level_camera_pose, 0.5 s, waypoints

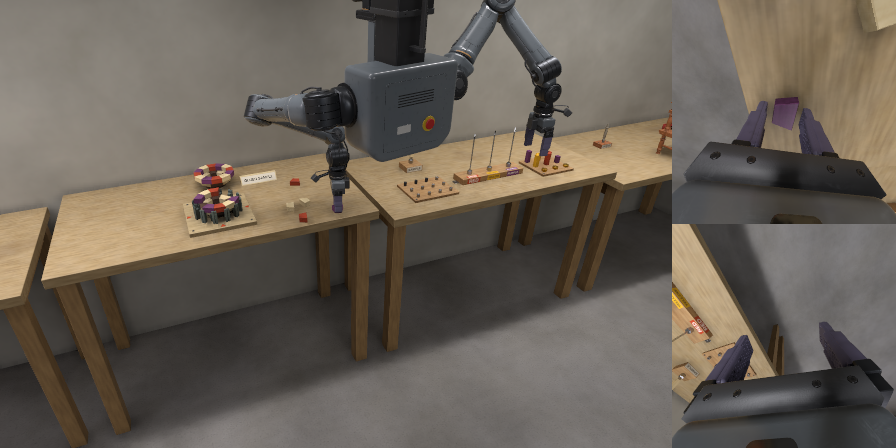R 733 674 1656, 0 100 0, 20 0 -98, 94. L -8 895 1632, 0 100 0, -9 0 100, 46. Base. Camera 1782, -1 51 86, 100 2 0
R683669664500600500520500402094 L498724658500600500491500600046 B500500500

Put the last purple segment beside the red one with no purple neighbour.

L498724658500600500491500600021
